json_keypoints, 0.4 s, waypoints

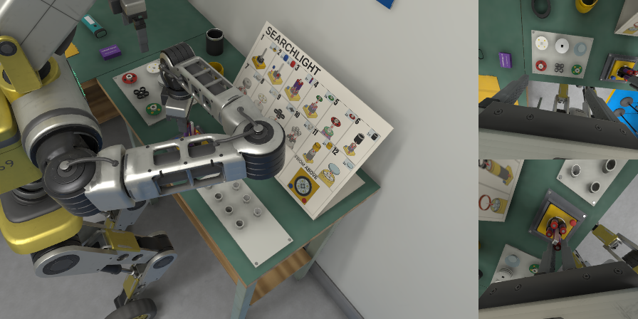R 310 -33 109, 0 0 -100, -62 -78 0, 13. L 295 215 216, 0 0 -100, 0 -100 0, 110. Base. Camera 89 -610 860, 32 46 -83, 87 -49 6
{"right": {"points": [310.8, -32.6, 228.7, 320.5, -19.8, 108.6, 300.1, -45.3, 108.7]}, "left": {"points": [295.2, 215.2, 336.2, 295.4, 150.2, 216.2, 295.3, 280.2, 216.2]}, "base": [0.0, 0.0, 0.000]}

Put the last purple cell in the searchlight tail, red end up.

{"right": {"points": [310.6, -32.3, 226.1, 319.3, -21.0, 106.1, 301.4, -43.4, 106.1]}, "left": {"points": [295.1, 215.3, 336.1, 295.3, 150.3, 216.1, 295.1, 280.3, 216.2]}}
